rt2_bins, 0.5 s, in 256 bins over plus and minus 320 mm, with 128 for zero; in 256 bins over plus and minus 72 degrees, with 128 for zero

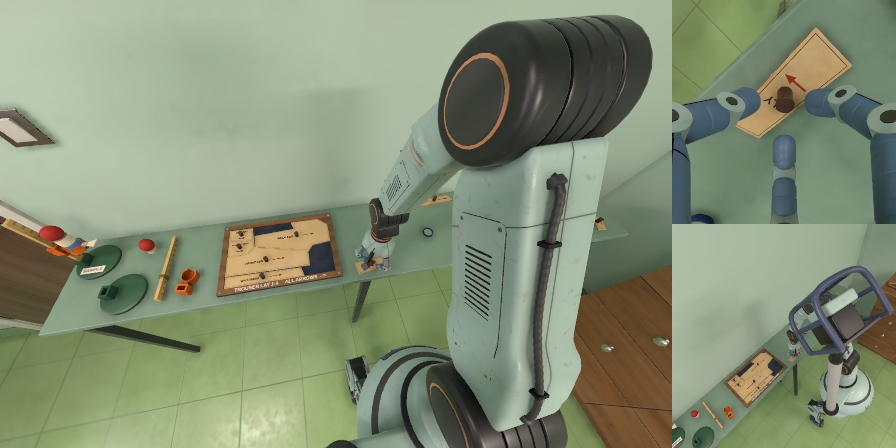R 343 20 48, 0 0 -100, 94 34 0, 35, tips 0 -27 146, 21 12 146, -21 13 145. Base. Camera 43 197 713, 57 -10 -82, -17 -98 0

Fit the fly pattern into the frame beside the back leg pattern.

0 128 128 119 128 128 128 199 128 130 128 126 126 127 130 127 127 128 128 128
